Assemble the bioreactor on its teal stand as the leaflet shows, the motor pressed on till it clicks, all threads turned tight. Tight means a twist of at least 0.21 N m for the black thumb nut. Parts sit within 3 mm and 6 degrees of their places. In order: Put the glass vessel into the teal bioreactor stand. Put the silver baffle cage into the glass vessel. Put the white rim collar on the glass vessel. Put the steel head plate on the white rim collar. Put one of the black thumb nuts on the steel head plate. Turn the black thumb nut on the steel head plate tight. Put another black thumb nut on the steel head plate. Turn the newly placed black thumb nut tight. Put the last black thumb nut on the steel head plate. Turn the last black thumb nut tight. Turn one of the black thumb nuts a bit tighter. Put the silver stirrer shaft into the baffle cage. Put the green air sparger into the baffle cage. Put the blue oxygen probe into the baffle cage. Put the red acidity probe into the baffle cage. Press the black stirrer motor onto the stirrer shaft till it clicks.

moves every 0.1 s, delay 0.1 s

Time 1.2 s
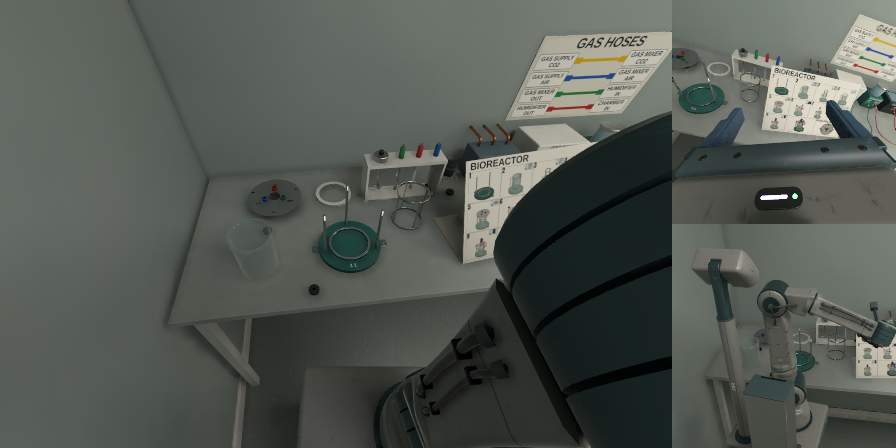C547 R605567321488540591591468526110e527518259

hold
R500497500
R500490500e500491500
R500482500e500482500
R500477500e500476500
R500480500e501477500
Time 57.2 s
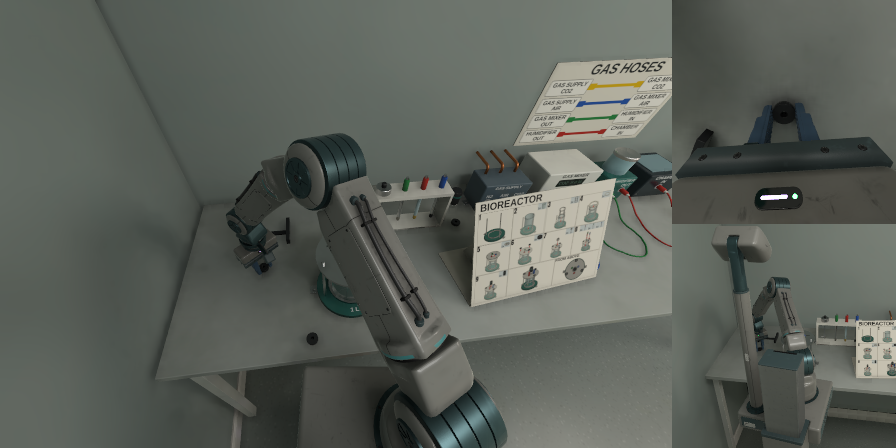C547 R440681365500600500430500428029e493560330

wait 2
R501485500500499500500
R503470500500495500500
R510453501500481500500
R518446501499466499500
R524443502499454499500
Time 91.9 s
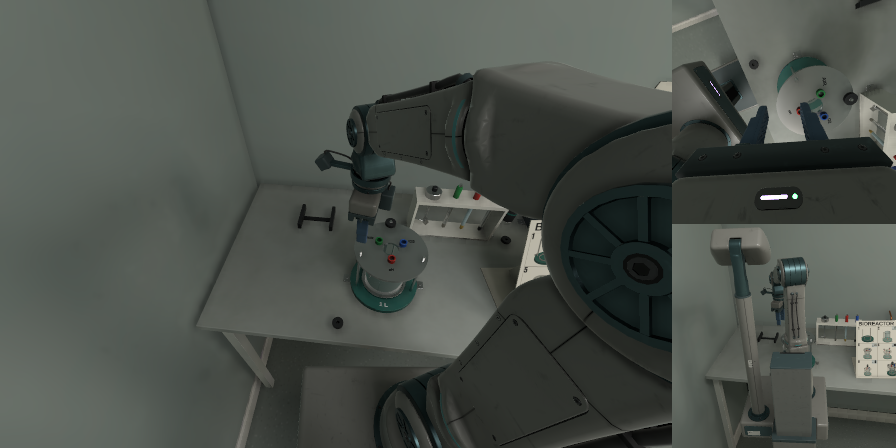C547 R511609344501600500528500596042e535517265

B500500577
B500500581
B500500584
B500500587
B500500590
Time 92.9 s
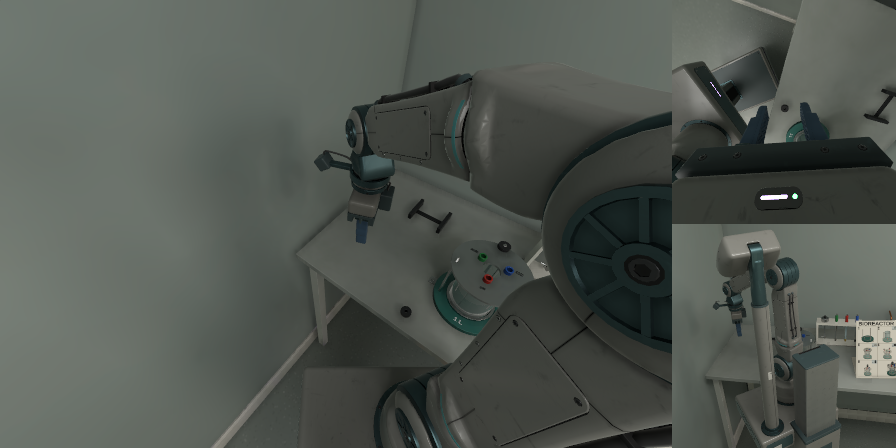C547 R511610344501600500528500596042e536517265

B500500593
B500500592
B500500591
B500500589
B500500586
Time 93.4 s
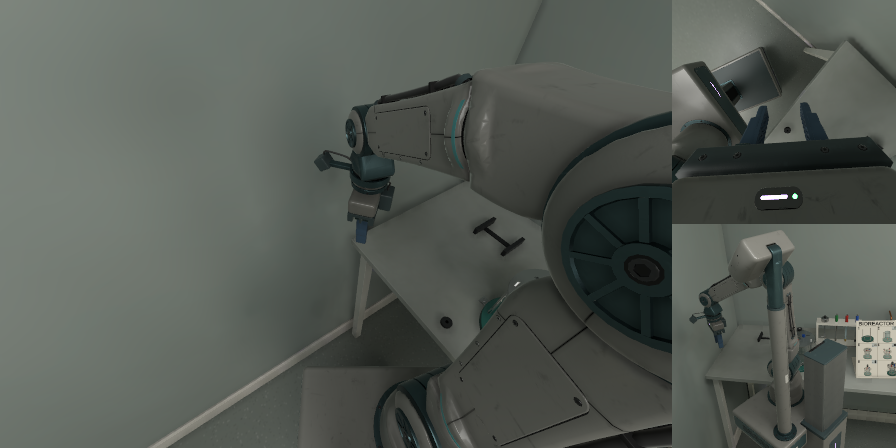C547 R511610344501600500528500596042e535517265

B500500582
B500500578
B500500574
B500500570
B500500565
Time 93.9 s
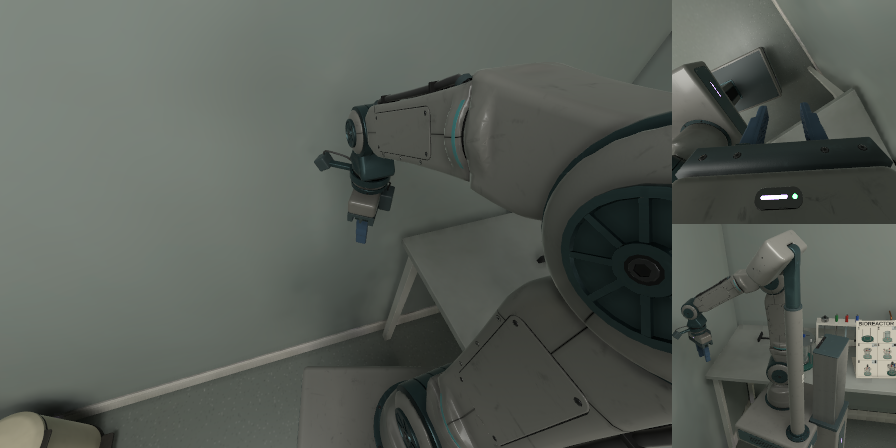C547 R511610344501600500528500596042e536517265

B500500559
R501500500 B500500553
R501500500500500501500 B500500547
B500500542
B500500535
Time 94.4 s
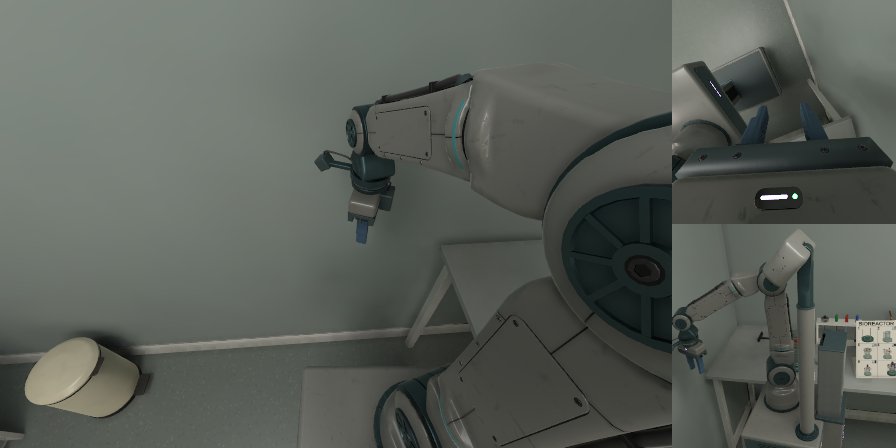C547 R511610344500600500528500596042e535517265

B500500529
B500500522
B500500515
R501500501 B500500508
B498500502
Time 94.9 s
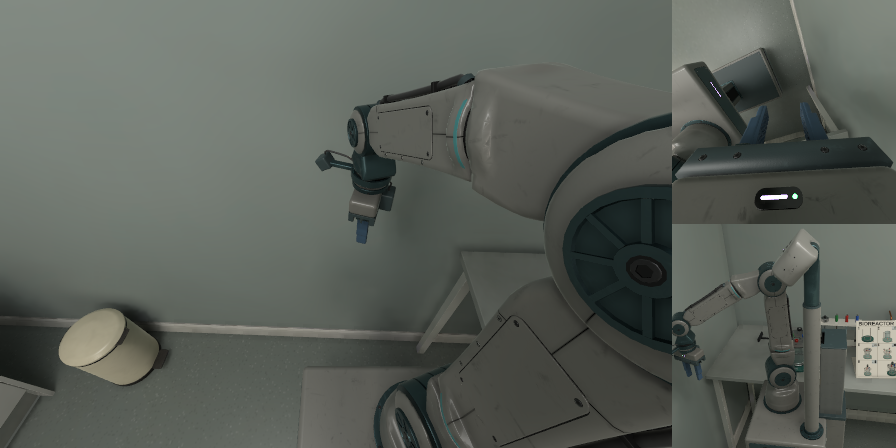C547 R511610344500600500528500596042e536517265

B492500500
B483500499
B473500500
B464500500
B456500500
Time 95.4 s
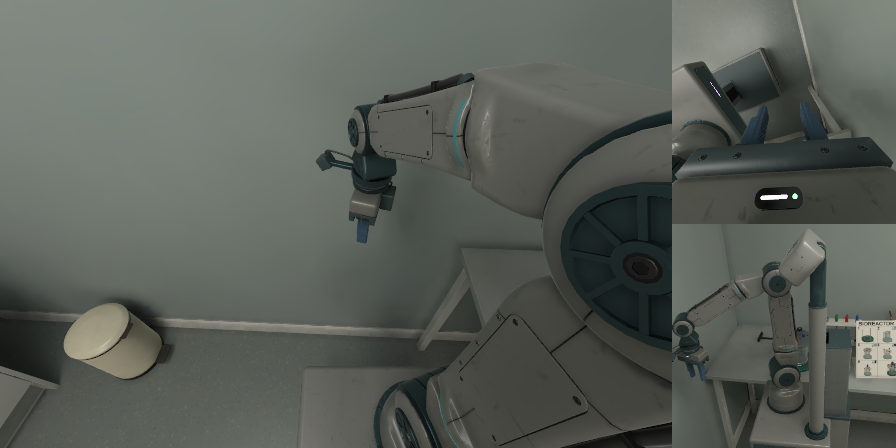C547 R511610344500600500528500596042e536517263

B449500499
B442500499
B436500499
B431500500
B427500500
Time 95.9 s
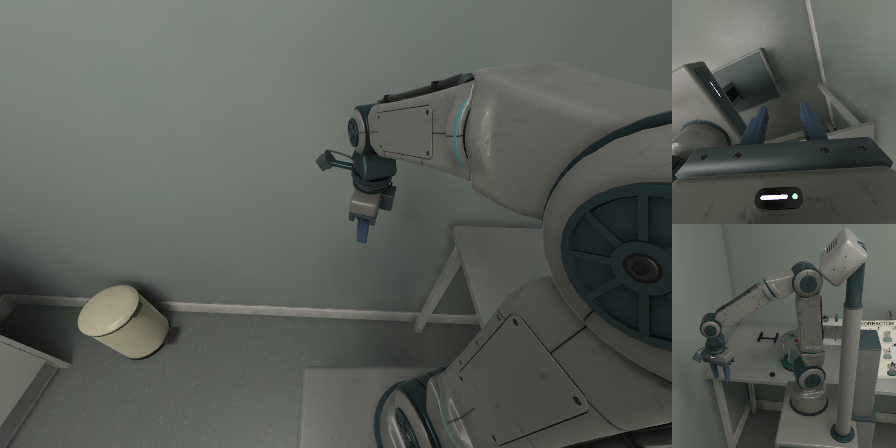C547 R511610344500600500528500596042e536517265

B425500500
B424500500
B424500499
R500500500 B424500499
B427500499
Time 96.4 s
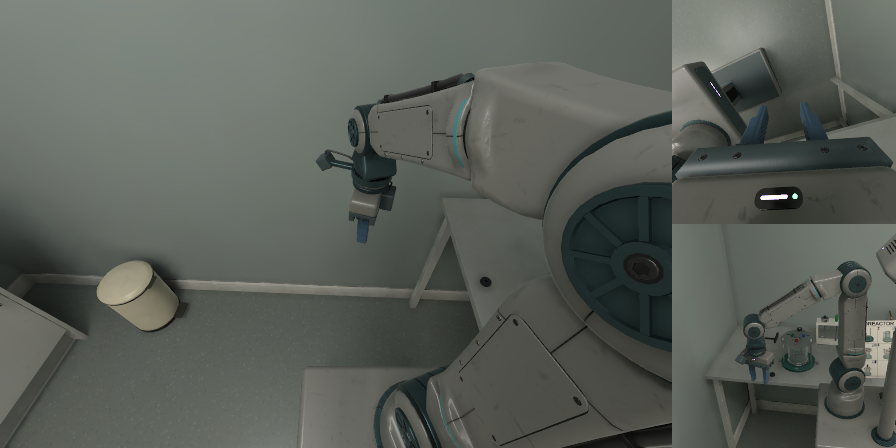C547 R511610344500600500528500596042e536517261

B430500500
B435500500
B440500500
B448500500
B455500500
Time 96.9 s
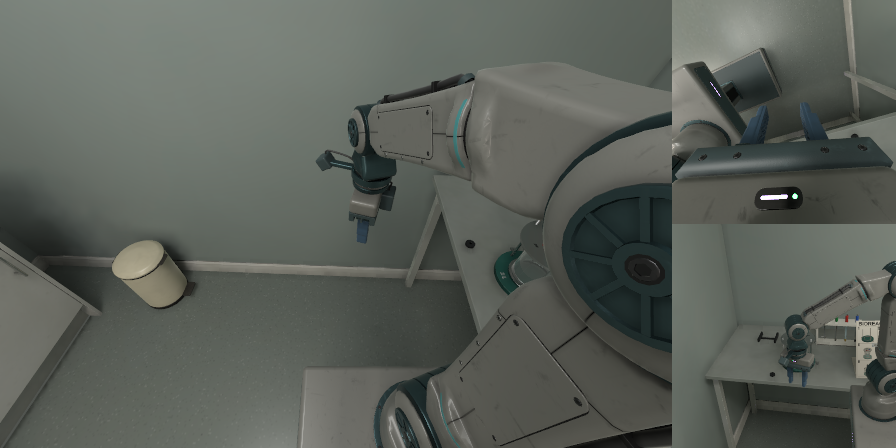C547 R511609344500600500528500596042e536517263

B463500500
B471500500
B481500500
B491500499
B498500496
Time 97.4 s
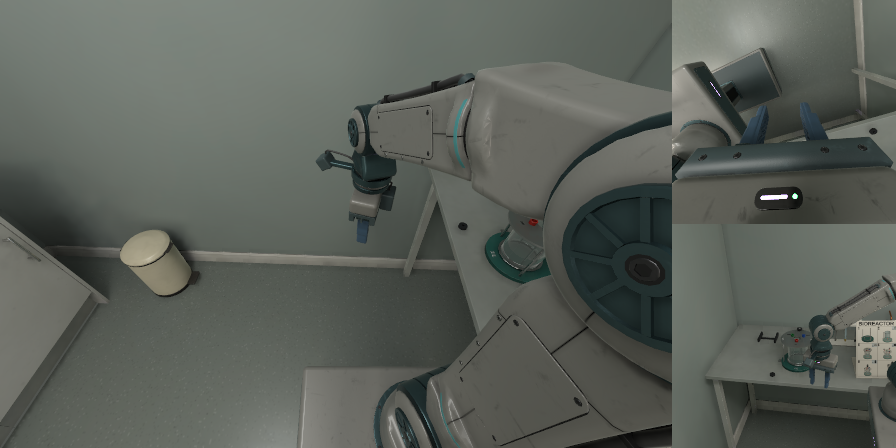C547 R511609344500600500528500596042e536517265

B500500487
B500500474
B500500460
R501500500 B500500448
B500500438
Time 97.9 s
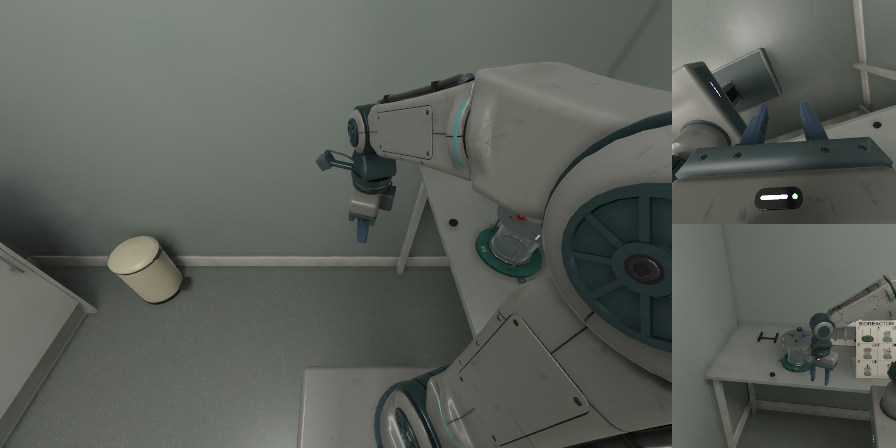C547 R511610344500600500528500596042e536517265

R501500500 B500500430
B500500424
R501500500500501500500 B500500419
R501500500 B500500415
B500500414
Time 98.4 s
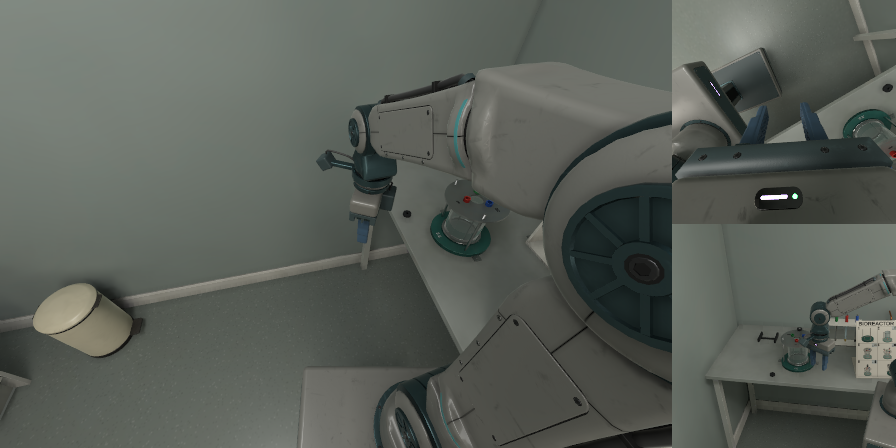C547 R512610344500600500529500596042e536517265

B500500415
B500500418
B500500423
B500500430
B500500440
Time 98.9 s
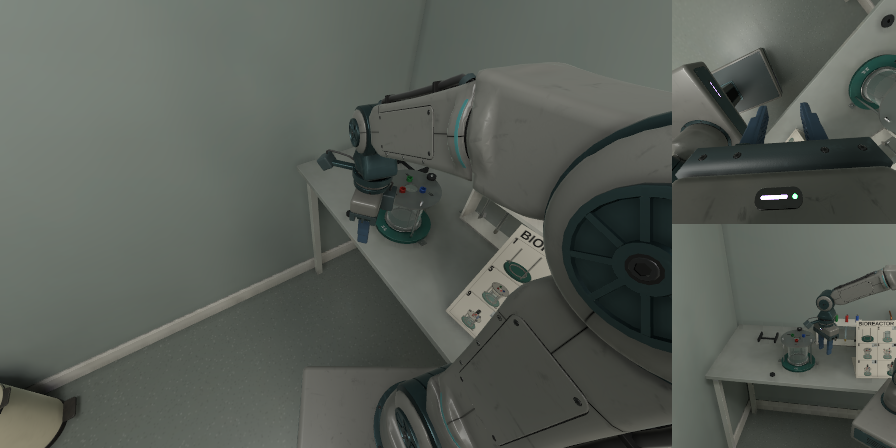C547 R512610344500600500529500596042e536517265

B500500450
B500500462
R499500500 B500500474
B500500487
R499500500500499500500
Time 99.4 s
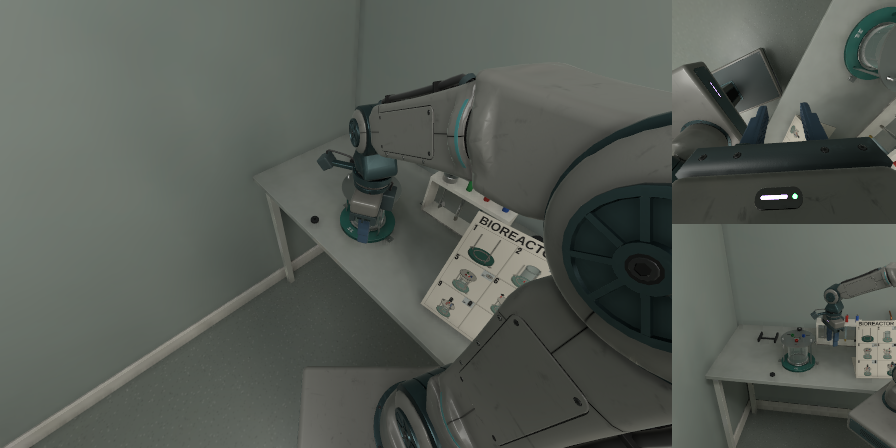C547 R512610344500600500529500596042e536517265

hold
hold
hold
R495508511500491500500
R489517523500480500500
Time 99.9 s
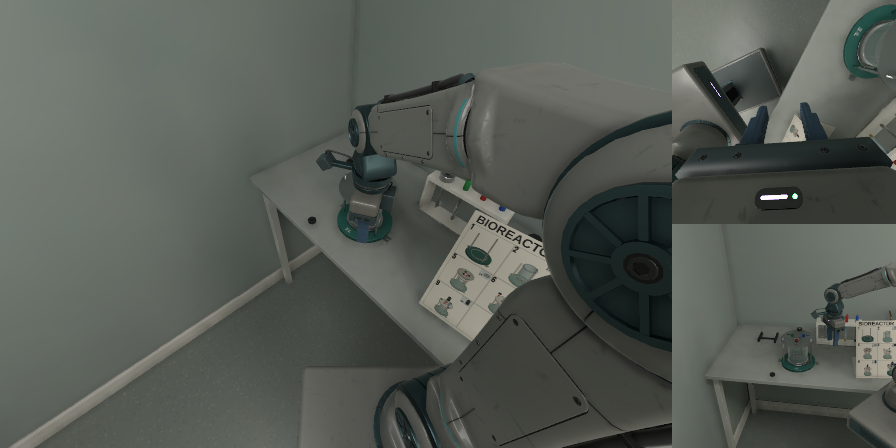C547 R511610344500600500528500596042e536517265

R481527538500468500500
R477533546500460500503
R475537551500455499500
R475539554501453499500
R474539555501453500500
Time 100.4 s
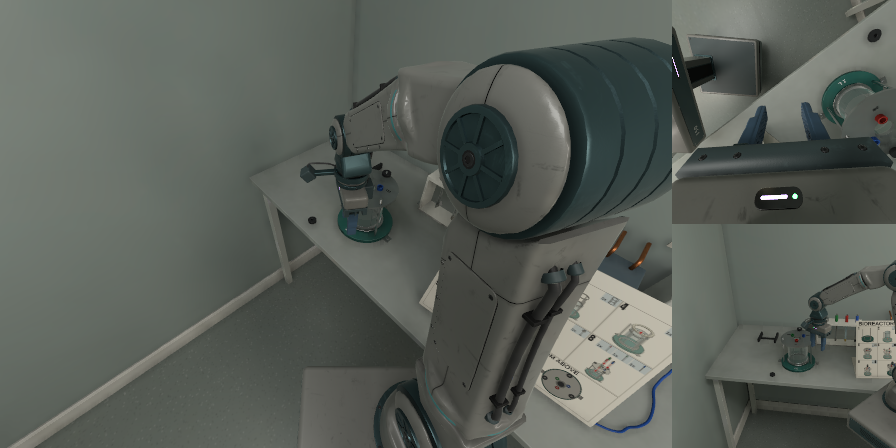C547 R501625364500600499466501594045e525523294

R474539554500453500500
R474539555500452500500
R473540555501452500500
R473540555501452500500
R473539555501453500500
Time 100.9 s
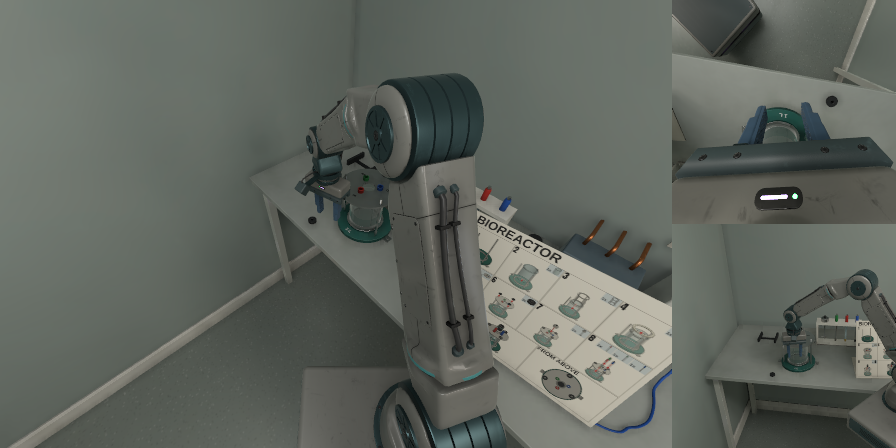C547 R487645391500600499408500540045e517542324

R474537553500455500500
R477534548500458500500
R482527538501466500500
R487520528501476500500
R493510516501487500500
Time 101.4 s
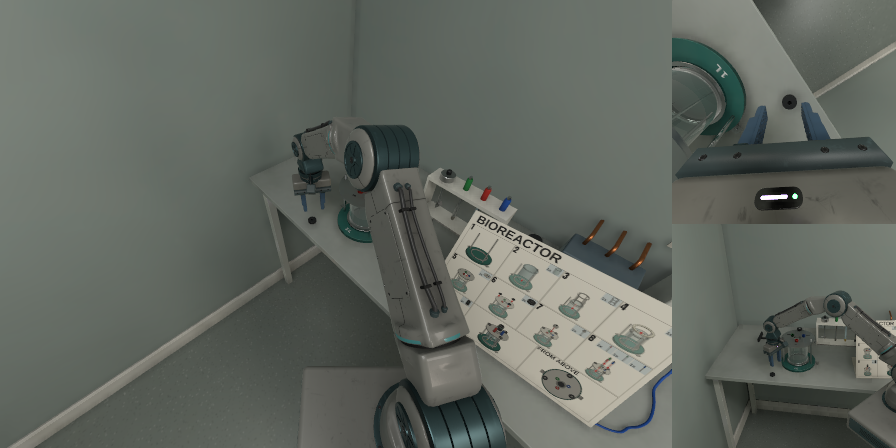C547 R476662413500600499404500472045e513566343

hold
hold
hold
hold
R500511500
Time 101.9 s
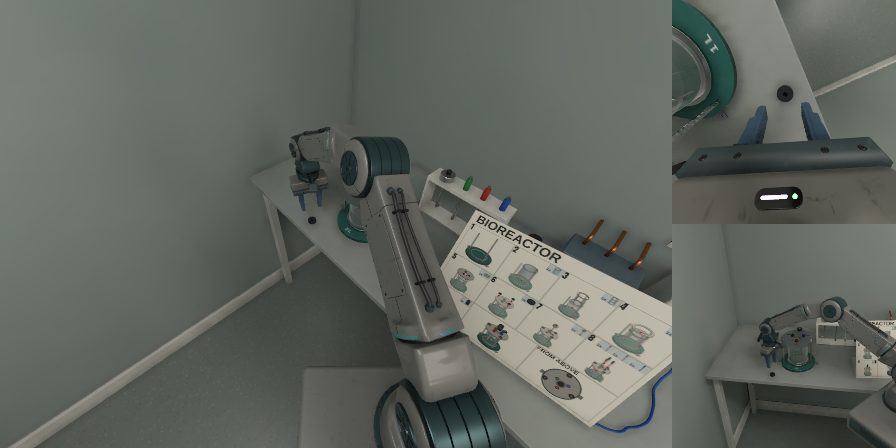C547 R475664416500600500406500465045e513568344

R500522500
R500534500
R499536501
R500532500
R500524500
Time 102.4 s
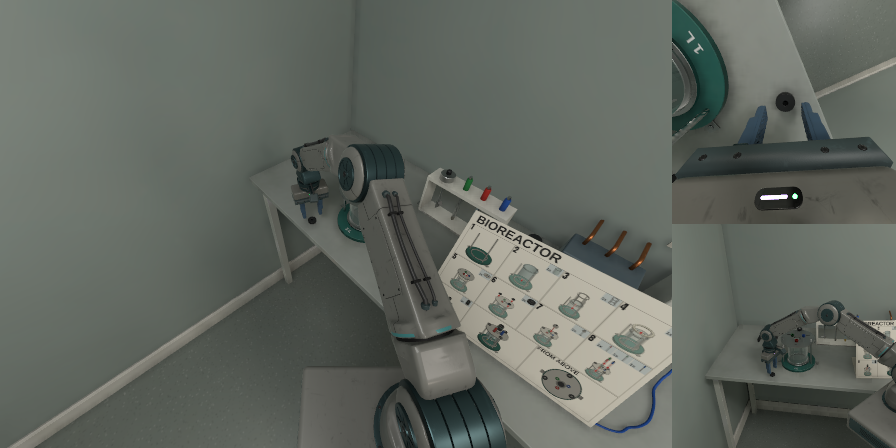C547 R475677416500600500406500465045e511576348

R500512500
hold
hold
R500499500500499500478
hold
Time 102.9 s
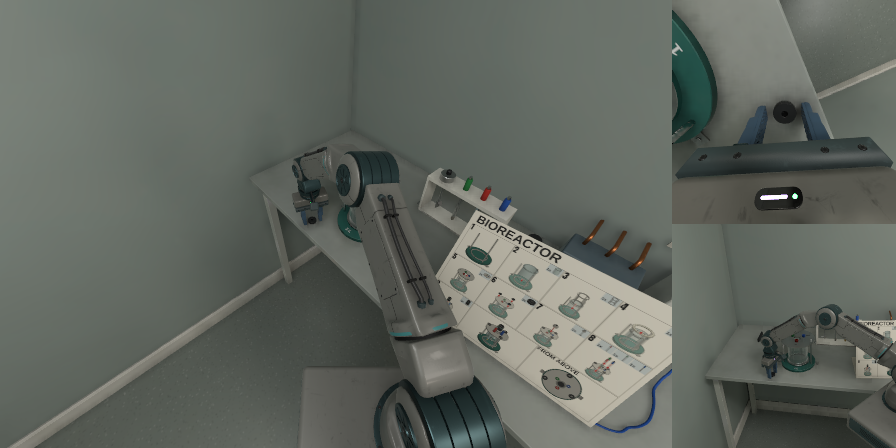C547 R475681416500600500406500465043e511578348

hold
hold
R500500500500500500494
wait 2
R501487500
R502473499500496500500
R506456498500484500500e515474492
